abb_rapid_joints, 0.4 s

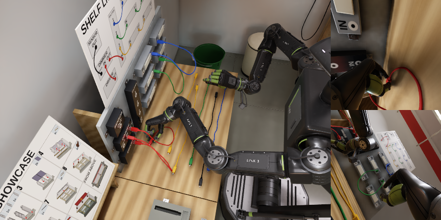R joints 67 65 -114 133 -64 -79 89, 458 -215 111, 94 -15 -29, 33 44 83, 8, tips 15 30 125, 15 63 126, 6 44 74, -10 40 66, -22 39 60. L joints 68 4 -74 60 9 -91 31, 647 115 15, 7 71 -70, -100 10 0, 3, tips 15 -34 123, 16 -60 124, 6 -43 73, -9 -41 65, -21 -39 59. Torso joints 346. Base. Camera 365 675 1066, 20 -56 -80, -96 -28 -5
T_ROB_R: MoveAbsJ [66.8,65.4,-114.3,133.3,-63.8,-79.0,89.4], vmax, fine, tool0;
T_ROB_R: g_MoveTo 7.7;
T_ROB_R: Set_thumb [14.6,30.4,124.7];
T_ROB_R: Set_index [15.2,62.7,125.7];
T_ROB_R: Set_middle [6.3,43.6,74.2];
T_ROB_R: Set_ring [-10.0,40.2,66.0];
T_ROB_R: Set_little [-21.5,39.2,59.8];
T_ROB_L: MoveAbsJ [68.2,4.0,-74.4,59.7,8.7,-90.5,30.6], vmax, fine, tool0;
T_ROB_L: g_MoveTo 2.7;
T_ROB_L: Set_thumb [14.8,-33.8,123.0];
T_ROB_L: Set_index [15.9,-59.5,123.9];
T_ROB_L: Set_middle [6.4,-43.4,73.5];
T_ROB_L: Set_ring [-9.5,-40.5,65.3];
T_ROB_L: Set_little [-21.3,-38.9,58.9];
Set_torso [346.2];
Set_base [0.0,0.0,0.0];

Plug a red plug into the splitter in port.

T_ROB_R: MoveAbsJ [66.9,65.4,-114.3,133.3,-63.7,-78.9,89.4], vmax, fine, tool0;
T_ROB_R: Set_thumb [14.7,30.4,124.8];
T_ROB_R: Set_index [15.0,62.6,125.7];
T_ROB_R: Set_middle [6.3,43.9,73.9];
T_ROB_R: Set_ring [-10.1,39.9,66.4];
T_ROB_R: Set_little [-21.3,39.2,59.9];
T_ROB_L: MoveAbsJ [67.9,3.8,-74.5,59.2,8.5,-90.0,30.8], vmax, fine, tool0;
T_ROB_L: g_MoveTo 9.7;
T_ROB_L: Set_thumb [14.6,-31.4,124.0];
T_ROB_L: Set_index [15.0,-62.4,125.6];
T_ROB_L: Set_middle [6.3,-43.4,74.4];
T_ROB_L: Set_ring [-9.5,-40.5,66.3];
T_ROB_L: Set_little [-21.3,-38.9,59.9];
